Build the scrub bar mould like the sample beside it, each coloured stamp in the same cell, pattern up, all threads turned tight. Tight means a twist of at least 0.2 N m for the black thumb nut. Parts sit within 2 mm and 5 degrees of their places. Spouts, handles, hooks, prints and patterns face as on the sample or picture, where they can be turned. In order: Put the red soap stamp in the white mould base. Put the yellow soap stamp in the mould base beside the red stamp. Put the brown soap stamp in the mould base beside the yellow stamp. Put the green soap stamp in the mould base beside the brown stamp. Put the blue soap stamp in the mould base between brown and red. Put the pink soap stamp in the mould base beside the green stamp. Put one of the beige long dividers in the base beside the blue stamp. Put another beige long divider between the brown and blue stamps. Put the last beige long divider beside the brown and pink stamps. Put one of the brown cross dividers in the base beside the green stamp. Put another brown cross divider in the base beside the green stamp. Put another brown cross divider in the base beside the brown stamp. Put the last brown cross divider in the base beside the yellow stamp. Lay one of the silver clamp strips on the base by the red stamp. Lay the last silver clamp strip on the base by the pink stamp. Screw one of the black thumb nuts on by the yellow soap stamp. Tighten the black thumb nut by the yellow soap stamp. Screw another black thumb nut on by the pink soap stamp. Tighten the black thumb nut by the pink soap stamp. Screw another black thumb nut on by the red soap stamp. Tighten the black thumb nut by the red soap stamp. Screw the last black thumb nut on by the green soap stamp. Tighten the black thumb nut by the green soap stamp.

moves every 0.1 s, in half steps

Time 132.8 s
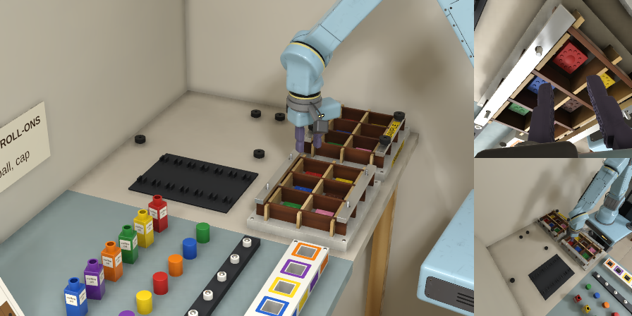C529 R530694607501600500584499554034e581585582

R443506587500426500500
R447512581500430500500
R451520578501434502500
R457530568501442502500
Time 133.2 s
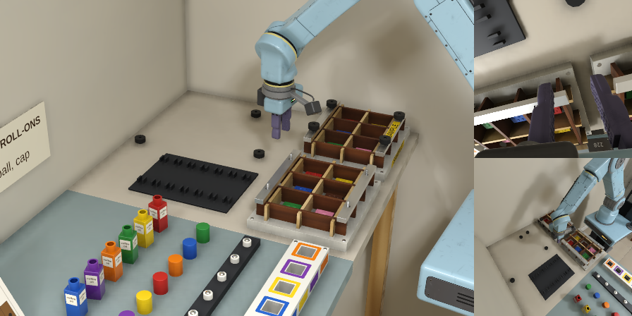C529 R519697625501600500545499589034e575594597

R464542555500454500500
R475548537500466500500
R487546520501482502500
R494530505501494502500
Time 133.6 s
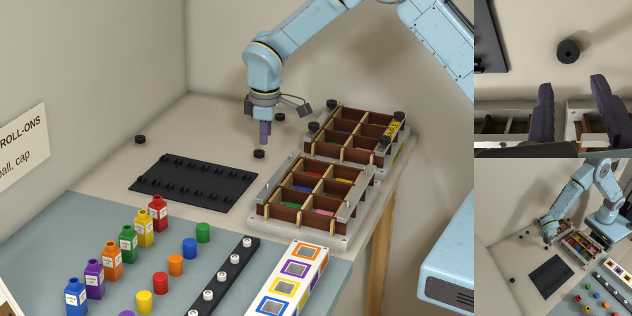C529 R513706634501600500520499598034e569603606

R498514501
hold
hold
hold
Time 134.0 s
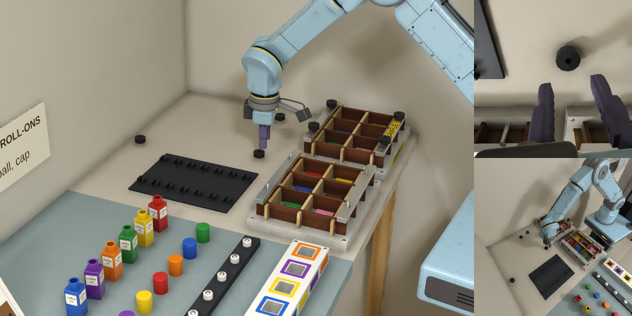C529 R513708634501600501520499598034e569604606

R492510503
R486522505
R486532508
R490530507
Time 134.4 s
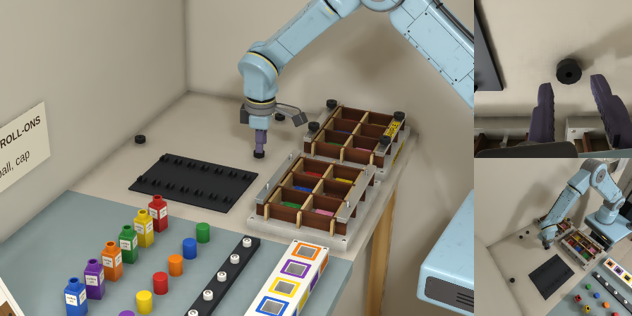C529 R511712635501600501520499598034e566608608

R495526506
R500520503500500500466
R501512502
hold
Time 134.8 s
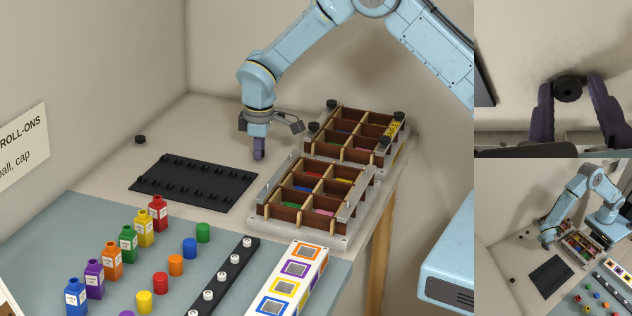C529 R510717636501600501520499598027e564611609

hold
hold
hold
R500496500
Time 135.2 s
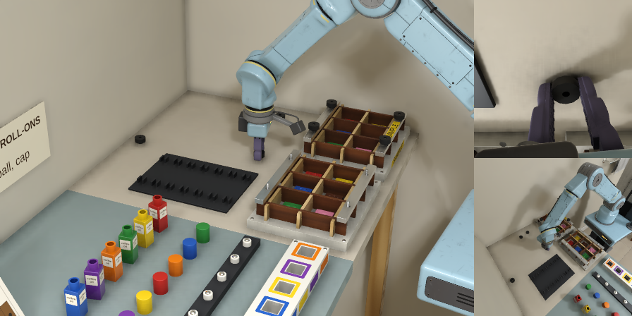C529 R510717636501600501520499598023e564611609

R500480500
R502460499500496500500
R514440489500480500500
R533430477500458500500
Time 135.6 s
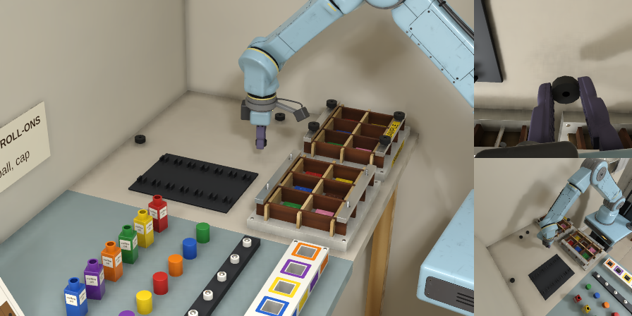C529 R512707634501600501509499600023e568606607

R553438464500430500500
R568454450499410498500
R576470444499400498500
R579480445500398500500
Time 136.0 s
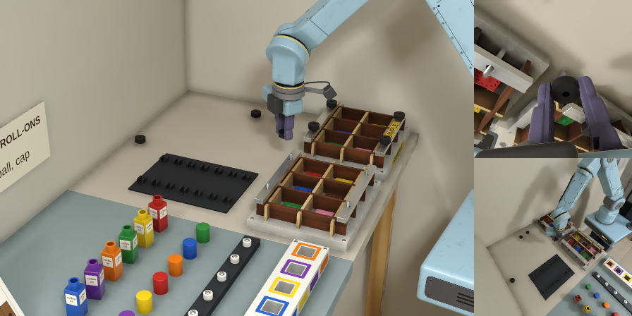C529 R527698624501600501445500584023e582592605

R575488447500400500500
R577492446499398498500
R577492446499398498500
R577492446499398498500
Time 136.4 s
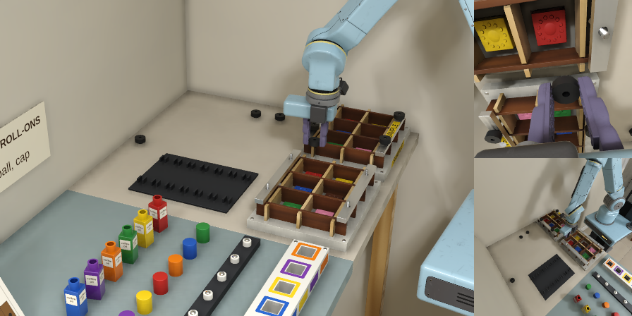C529 R544696612501600501402501522023e595584603

R577492446500398500500
R575494447499400498500
R572494450499406498500
R563494454499414498500
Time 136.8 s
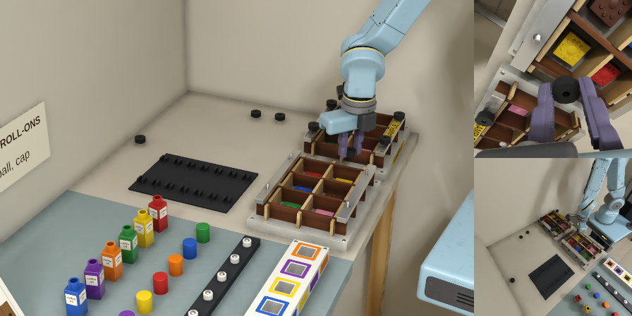C529 R560694600501600501413501450023e607578598

R550496464499432498500
R535498476499454498500
R516500488497476500500
R505500496
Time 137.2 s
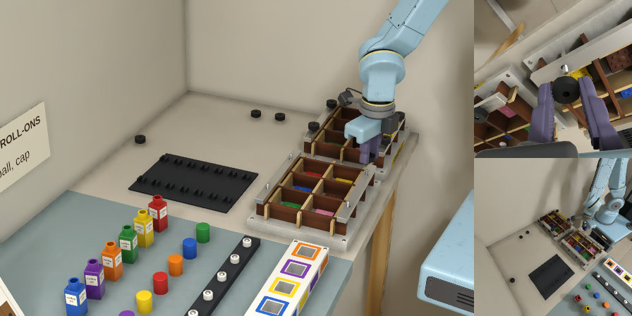C529 R566694595501600500432501427023e613576596

hold
hold
R499510498
R498520497
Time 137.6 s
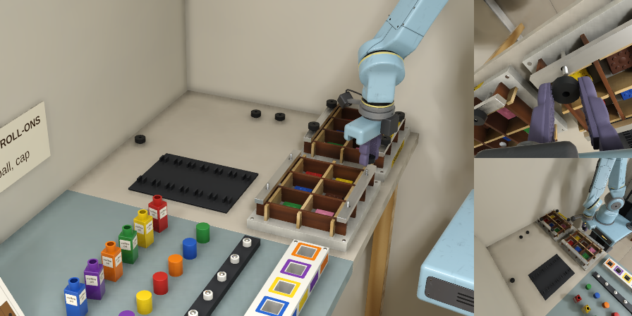C529 R566695595501600500432501427023e612576596

R496522498501494502500
R497516500501484502500
R498510501500464500500
R495508504500444500500
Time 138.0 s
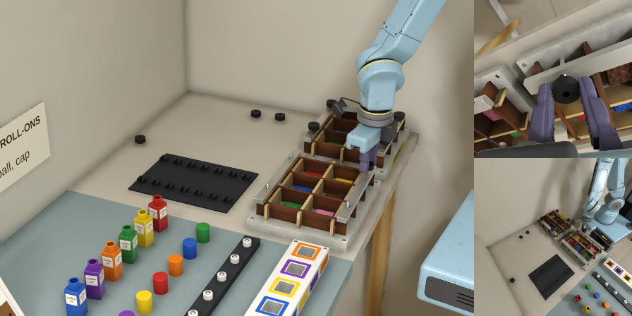C529 R565698595500600500448501415023e609578599

R492506503500436500500
R494504502500440500500
R497502502500462500500
hold
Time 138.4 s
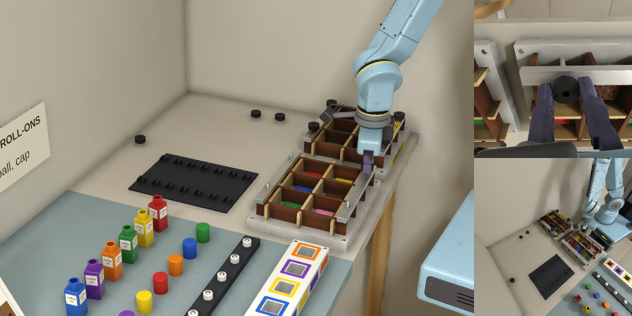C529 R564699596500600500480500402023e609580604

hold
R500508500499500498500
R502512499499504498500
R502508499500528500500
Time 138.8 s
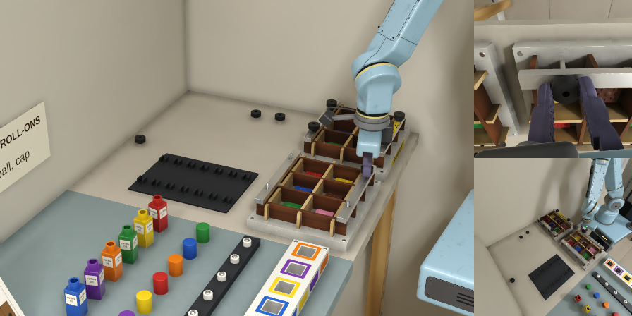C529 R564700596501600500477500403023e608581605

R506502498501556502500
R506504495500584500500
R508504494500606500500
R507504490500616500500
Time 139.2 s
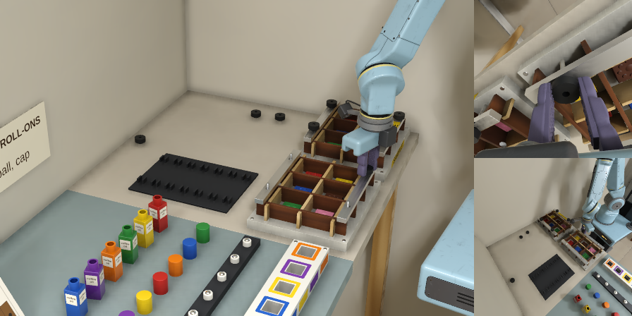C529 R566700595500600500421500438023e607579600

R504504489500620500500
R503504488500618500500
R500504487500618500500
R499504488500618500500
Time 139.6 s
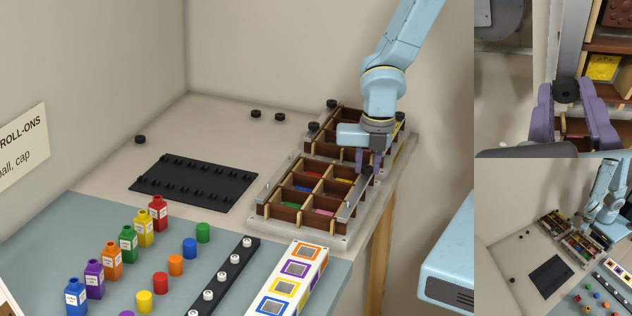C529 R566700592500600500402500521023e604577591

R494504489500620500500
R493504490500618500500
R491504492500618500500
R490504493500618500500
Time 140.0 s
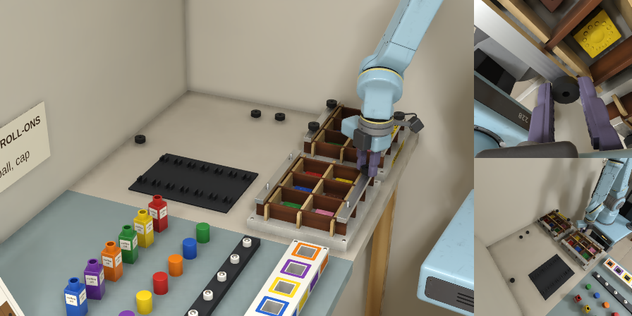C529 R565700590500600500454500589023e601576584

R489504496499620498500
R489504499499620498500
R488504501500620500500
R490504503500618500500
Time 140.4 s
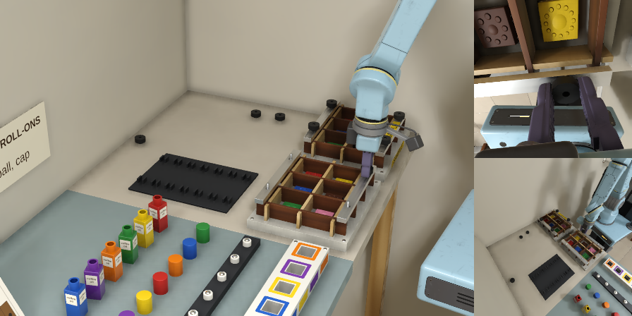C529 R562700590500600501540499592023e597576578

R489504506498618501500
R492504509498620501500
R495504509500620500500
R496504511500618500500
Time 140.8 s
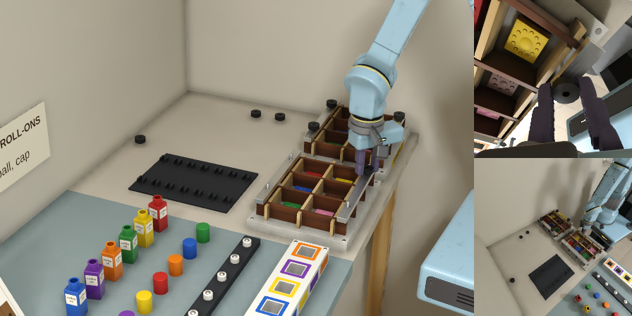C529 R561700592500600501596499528023e594577574

R499504511498620501500
R501504512498620501500
R503504510498620501500
R506504508498618501500
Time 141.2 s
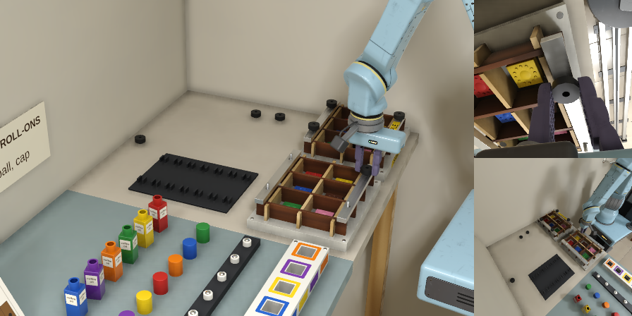C529 R561700595500600500582500443023e591578569

R508504507500618500500
R509504505500618500500
R510504503500620500500
R510504500500618500500
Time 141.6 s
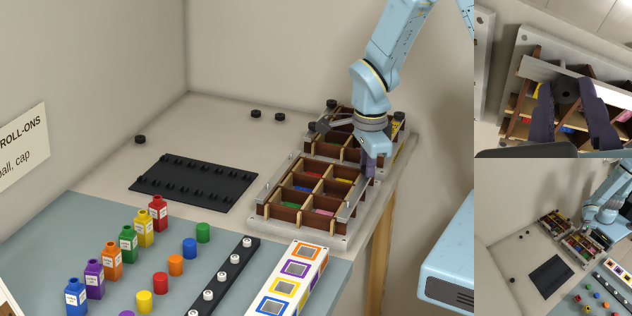C529 R563700596501600500509500400023e588579563

R510504497500620500500
R511504494500620500500
R510504493498616501500
R507504492498598501500e482514466
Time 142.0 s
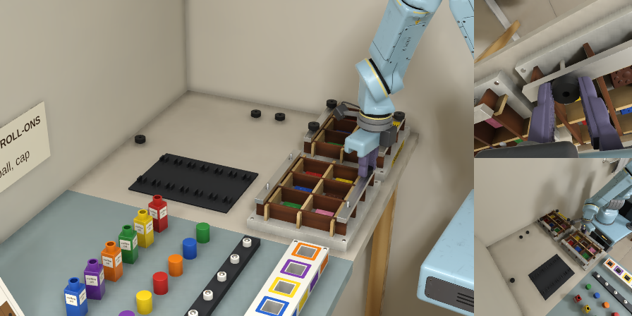C529 R566700595500600500431500428023e584582554

R504504495500574500500e485512474
R502504496500542500500
hold
hold
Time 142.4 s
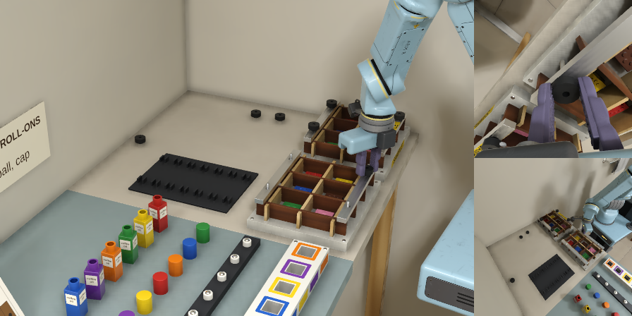C529 R566700595500600500415500448023e583583550

R499504498500500500511
hold
hold
hold
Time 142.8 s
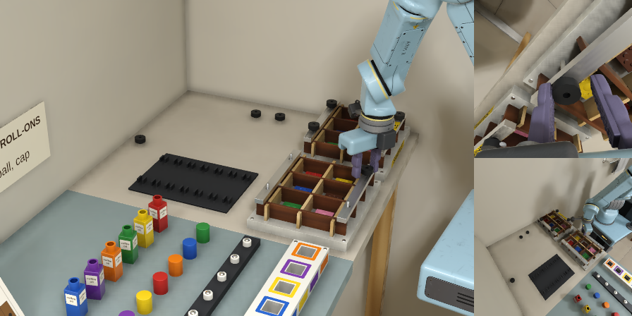C529 R566701595500600501415501448034e582583550

R498502501500496500500
R501500504500474500500
R502496509500446500500
R496496511500414500500
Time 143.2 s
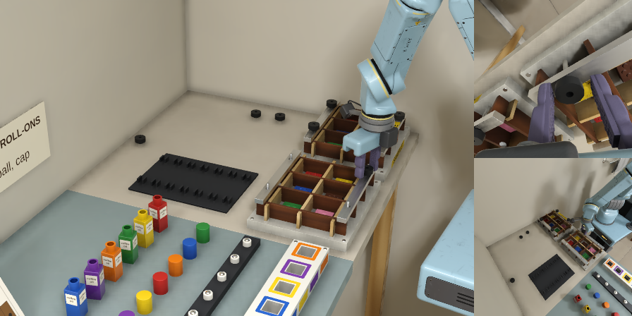C529 R566700596500600501433501425034e584582553

R489498509500394500500
R485500507500386500500
R485498504500382500500
R484500499499384498500
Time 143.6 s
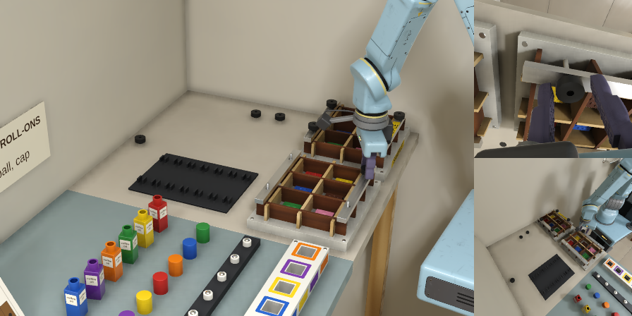C529 R563700597500600500513500401034e588579562

R484500495500384500500
R485500491500382500500
R489500489500384500500
R490500487500382500500
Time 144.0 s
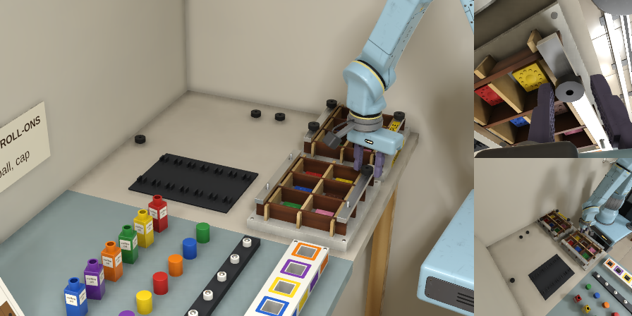C529 R560700595500600500585500448034e590578568

R495500486500382500500
R498500484500384500500
R501500484500384500500
R505500486502384499500
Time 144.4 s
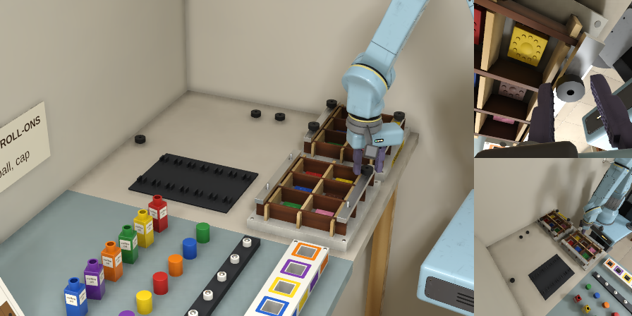C529 R560700592500600500595500532034e593577573

R509500485502384499500
R510500487499382498500
R513500490499384498500
R515500493500382500500
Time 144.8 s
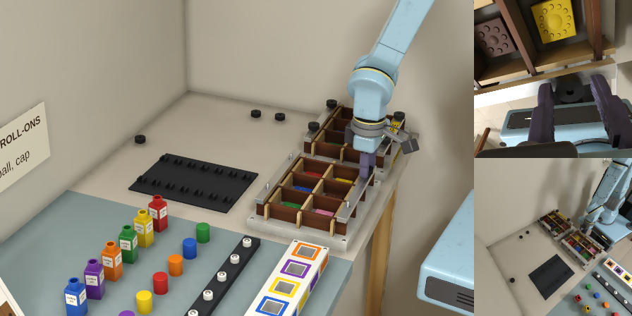C529 R562700589501600500534499594034e596576577

R515500496500382500500
R516500501500384500500
R516500505500386500500
R516500508500386500500
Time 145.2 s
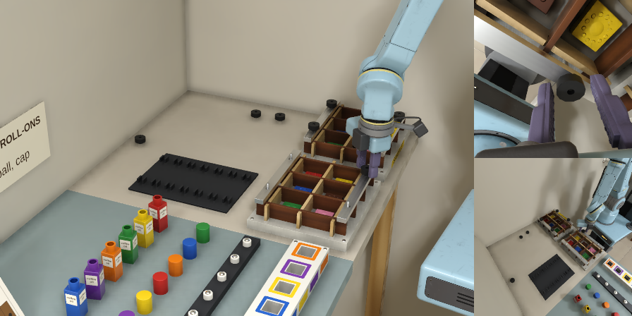C529 R566700590501600501450500587034e600576582

R513500510500382500500
R510500513500380500500
R507500515499384498500
R502500516499382498500
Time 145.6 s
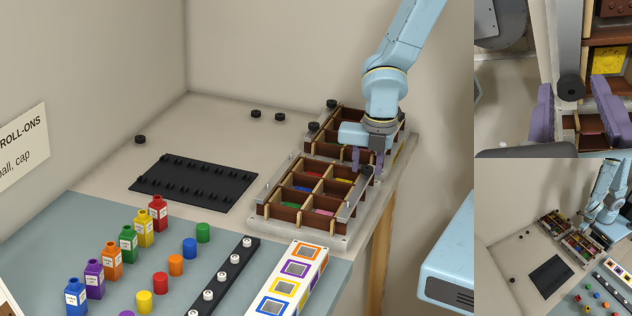C529 R568700592501600500401501515034e604576589

R499500516500384500500
R497500515500384500500
R494500515500382500500
R490500510499384498500
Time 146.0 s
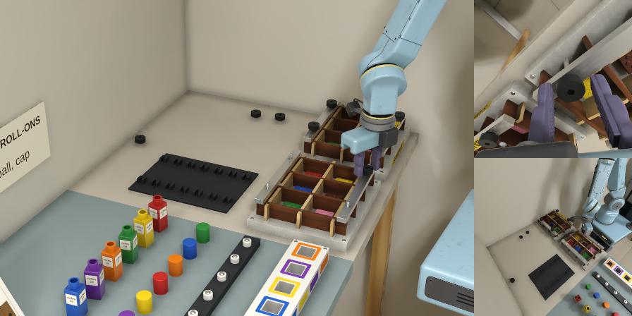C529 R567700596501600501426501433034e607578597

R488500507499388498466
R488500504500406500500
R492500499500428500500
R496500498499462498500
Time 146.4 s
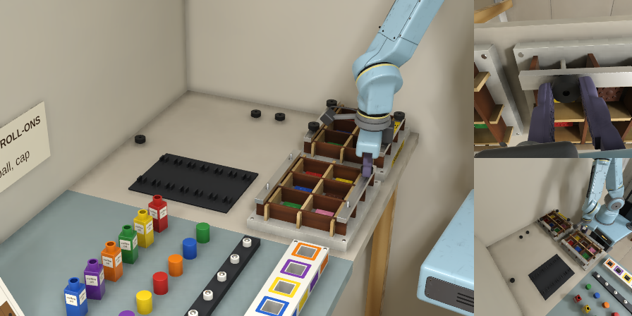C529 R564700596501600501480501402023e608580604

hold
R500500500500500500500
hold
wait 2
R503502500500528500500
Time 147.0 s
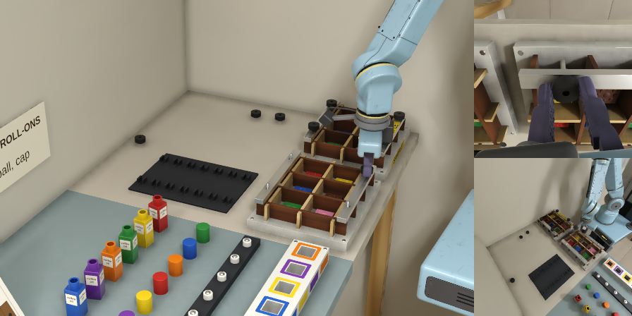C529 R564700596501600500482501402023e608581605

R504504499498558501500
R506504495498586501500
R508504494500606500500
R507504492500616500500
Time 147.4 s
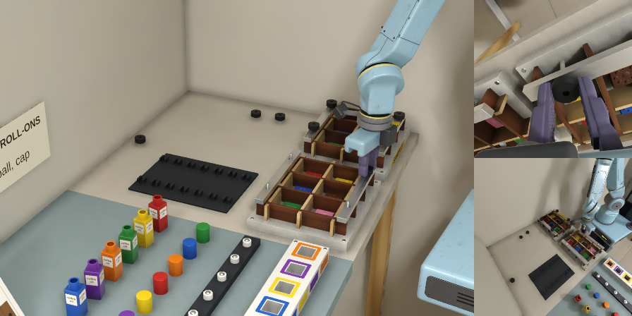C529 R566700595500600500430500428023e607579600

R505504491500620500500
R503504490502622499500
R501504489502620499500
R499504488500618500500
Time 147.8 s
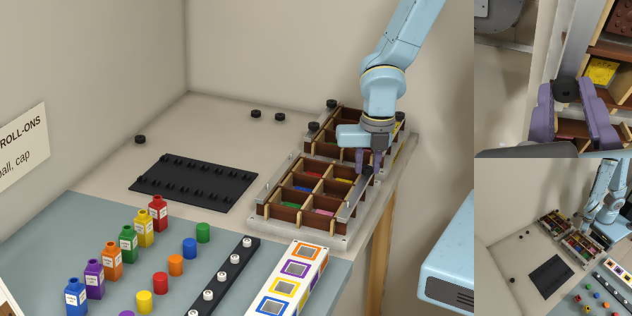C529 R566700593500600500400500508023e604577591

R497504490500622500500
R494504492500620500500
R491504492499620498500
R491504495499618498500
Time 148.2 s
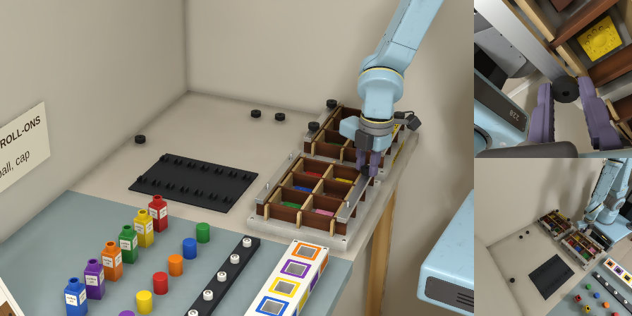C529 R565700591500600500444500583023e601576584

R489504496499618498500
R489504499499620498500
R490504500499622498500
R490504503499622498500
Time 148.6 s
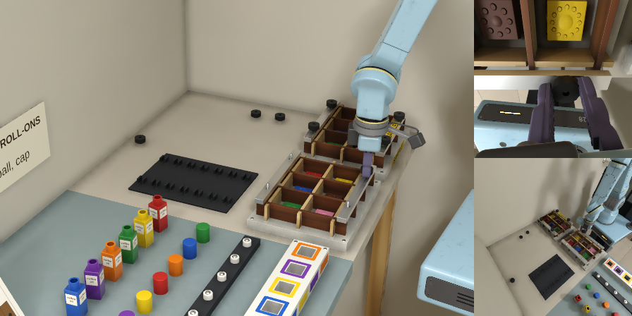C529 R563700590500600501529499596023e597576578

R491504505499618498500
R492504506497620500500
R493504508498618501500
R496504508500620500500
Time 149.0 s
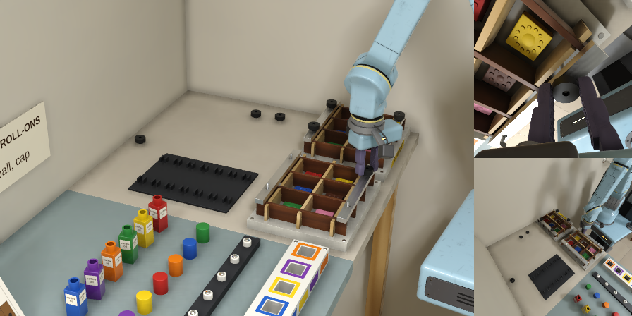C529 R561700592500600500592500538023e594577574

R497504510500618500500
R500504510498620501500
R502504509498618501500
R506504508498618501500
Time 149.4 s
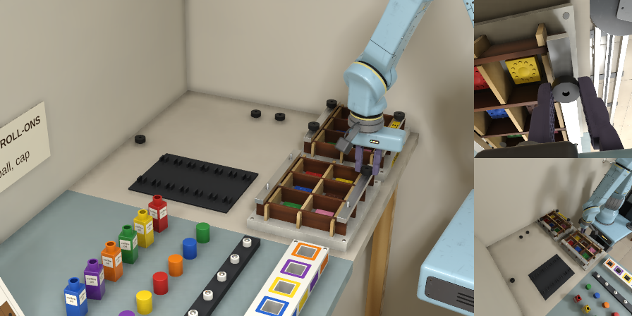C529 R561700595500600500589500454023e591578569

R508504507500620500500
R508504504500620500500
R510504503500622500500
R510504500500622500500
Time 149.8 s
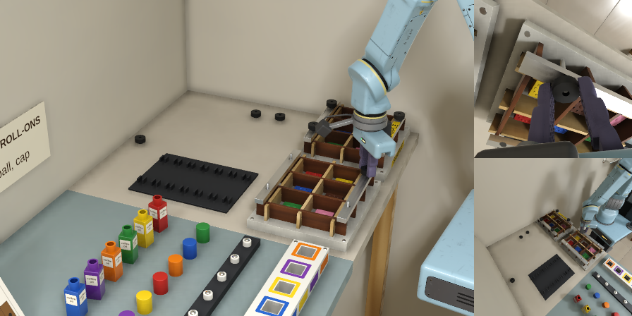C529 R563700596501600500520500402023e588579563

R509506498500618500500
R509506495500618500500
R508506494500616500500
R505506494500600500500
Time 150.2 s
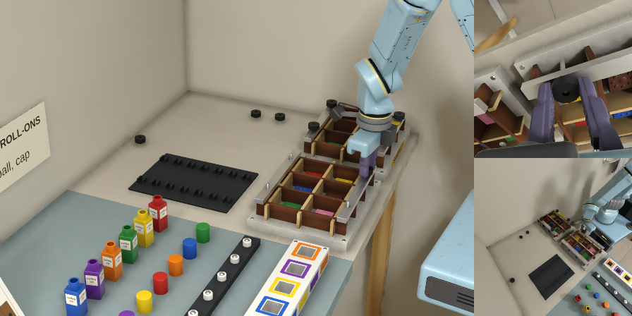C529 R566700595501600500438500422023e584582554

R504506495500574500500
R500504497500540500500
R500504500500516500500
hold
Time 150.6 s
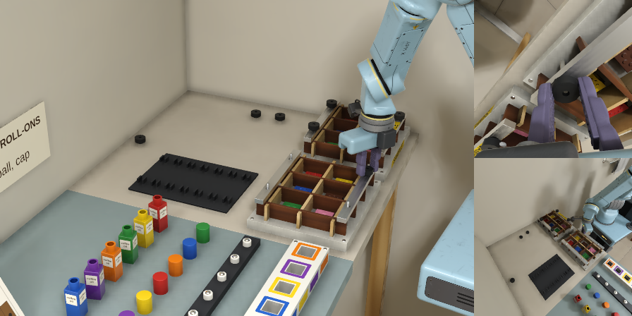C529 R566700594500600500415500447023e582583549

hold
R498504501500500500511
hold
hold
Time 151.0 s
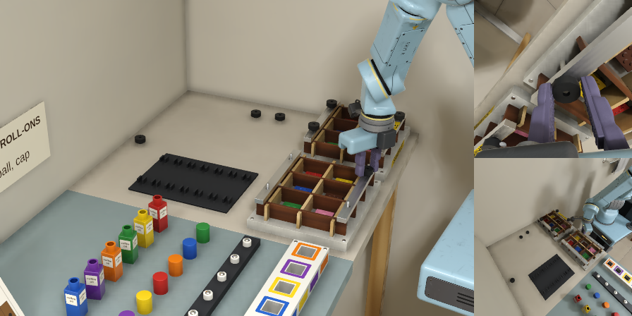C529 R566701595500600500415500448030e582584549

hold
R500500503500486500500
R502500506500460500500
R500498510500430500500
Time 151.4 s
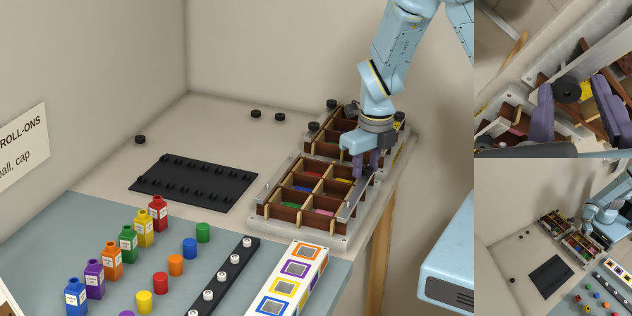C529 R566701595501600500423500437034e582583551

R493498510500402500500
R486498508500386500500
R485500504500384500500
R486500501500384500500
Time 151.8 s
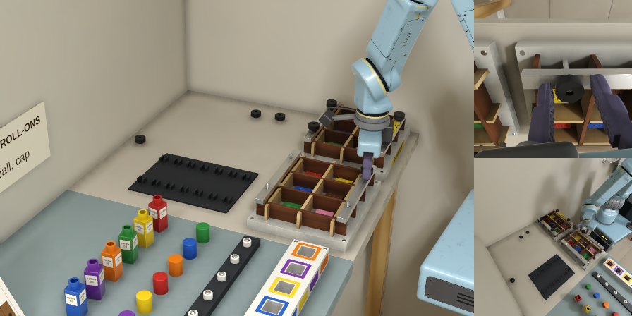C529 R564701597501600500492500400034e586580560

R483500498500384500500
R485500494500384500500
R488500491500382500500
R490500487500382500500
